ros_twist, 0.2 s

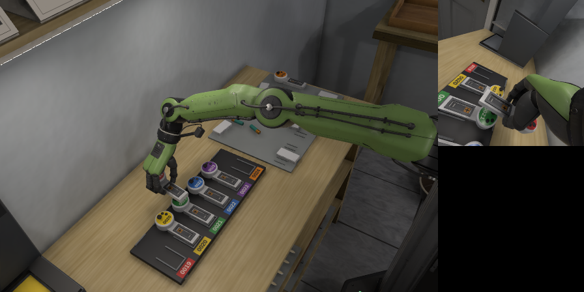R 232 -769 104, -1 6 -100, 99 -16 -2, 28, tips 15 24 124, 24 67 126, 7 68 125, -10 43 56. Base. Camera 708 -236 918, -58 -42 -70, -54 84 -5

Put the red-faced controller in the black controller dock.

twist: {linear: {x: 0.004, y: 0.002, z: 0.004}, angular: {x: 0.00, y: 0.00, z: 0.00}}
gripper: {position: 0.014}
thumb: {thumb_x: 0.000, thumb_y: 0.000, thumb_z: 0.000}
index: {index_x: 0.000, index_y: 0.000, index_z: 0.000}
middle: {middle_x: 0.000, middle_y: 0.000, middle_z: 0.000}
ring: {ring_x: 0.000, ring_y: 0.000, ring_z: 0.000}
cmd_vel: {linear: {x: -0.005, y: 0.000}, angular: {z: 0.23}}
